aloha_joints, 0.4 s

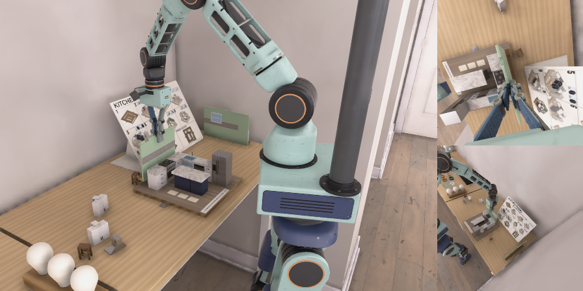R joints 11 39 -26 98 22 48 63, 473 -263 176, 0 0 -100, 93 -36 0, 5. Torso joints 454. Base. Camera 92 839 662, 13 -90 -41, -99 -15 1
[0.197, 0.687, -0.460, 1.712, 0.387, 0.835, 1.106, 0.04, 0.454, 0.000, 0.000, 0.000]

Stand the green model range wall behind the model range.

[0.194, 0.677, -0.462, 1.735, 0.389, 0.823, 1.108, 0.00, 0.454, 0.000, 0.000, 0.000]
